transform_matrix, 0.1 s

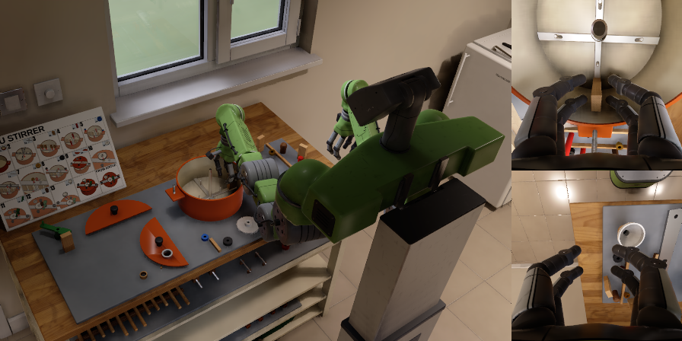R 489 -357 158, 0 0 -100, 0 100 0, 44, tips 18 -30 147, 18 30 146, -18 30 146, -18 -30 146. L 647 28 91, -2 1 -100, 100 1 -2, 31, tips 18 23 146, 18 -23 147, -18 -23 147, -18 23 147. Base. Camera -546 833 1367, 60 -46 -65, -56 -82 7
right matrix: -1.000 0.000 -0.001 0.489 0.000 1.000 0.001 -0.357 0.001 0.001 -1.000 0.158; gripper: 0.044; thumb: 0.018 -0.030 0.147; index: 0.018 0.030 0.146; middle: -0.018 0.030 0.146; ring: -0.018 -0.030 0.146
left matrix: -0.009 1.000 -0.018 0.647 1.000 0.009 0.006 0.028 0.006 -0.018 -1.000 0.091; gripper: 0.031; thumb: 0.018 0.023 0.146; index: 0.018 -0.023 0.147; middle: -0.018 -0.023 0.147; ring: -0.018 0.023 0.147
base: 0.000 0.000 0.000

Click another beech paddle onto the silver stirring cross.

right matrix: -1.000 -0.017 -0.002 0.496 -0.017 1.000 0.002 -0.356 0.002 0.002 -1.000 0.157; gripper: 0.039; thumb: 0.018 -0.025 0.147; index: 0.018 0.026 0.146; middle: -0.018 0.026 0.146; ring: -0.018 -0.026 0.146
left matrix: -0.009 1.000 -0.018 0.647 1.000 0.009 0.006 0.028 0.006 -0.018 -1.000 0.098; index: 0.018 -0.024 0.146
